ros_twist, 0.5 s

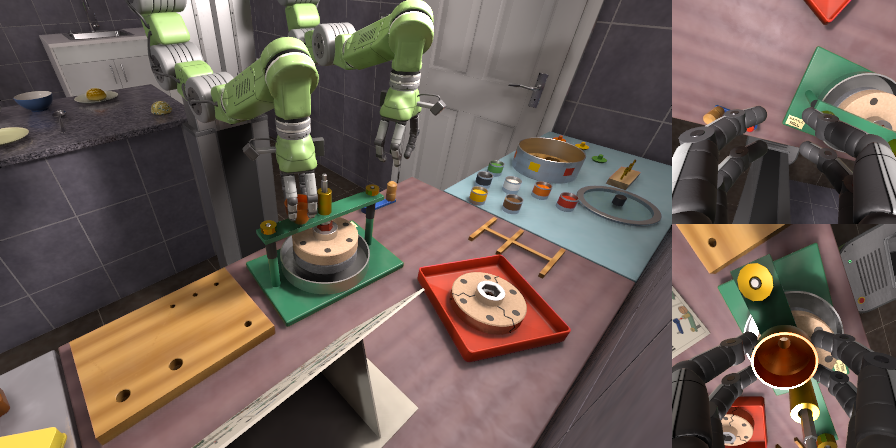R 574 -167 210, -1 1 -100, -90 44 1, 48, tips 18 -31 146, 18 33 147, -18 34 146, -18 -33 146. L 598 89 251, -1 1 -100, 26 -97 -1, 31, tips 18 24 147, 18 -24 147, -18 -24 147, -18 24 147. Base. Camera 1062 -488 590, -61 52 -59, 65 76 1

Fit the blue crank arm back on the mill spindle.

right_twist: {linear: {x: 0.000, y: -0.001, z: 0.044}, angular: {x: 0.00, y: 0.00, z: 0.00}}
right_gripper: {position: 0.067}
right_thumb: {thumb_x: 0.000, thumb_y: -0.018, thumb_z: 0.000}
right_index: {index_x: 0.000, index_y: 0.013, index_z: 0.000}
right_middle: {middle_x: 0.000, middle_y: 0.012, middle_z: 0.000}
right_ring: {ring_x: 0.000, ring_y: -0.014, ring_z: 0.000}
left_twist: {linear: {x: 0.000, y: 0.000, z: 0.000}, angular: {x: 0.00, y: 0.00, z: 0.00}}
left_gripper: {position: 0.031}
left_thumb: {thumb_x: 0.000, thumb_y: 0.000, thumb_z: 0.000}
left_index: {index_x: 0.000, index_y: 0.000, index_z: 0.000}
left_middle: {middle_x: 0.000, middle_y: 0.000, middle_z: 0.000}
left_ring: {ring_x: 0.000, ring_y: 0.000, ring_z: 0.000}
cmd_vel: {linear: {x: 0.000, y: 0.000}, angular: {z: 0.000}}
